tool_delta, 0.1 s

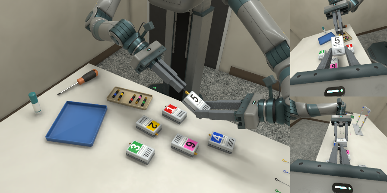R 111 526 663, 72 46 -53, -58 -4 -82, 9. L 180 565 596, -82 38 44, 52 16 84, 49. Camera 702, 0 65 76, 100 0 0

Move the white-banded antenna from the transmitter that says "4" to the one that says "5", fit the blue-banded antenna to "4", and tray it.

R500500500500500491515 L500500500500500500490
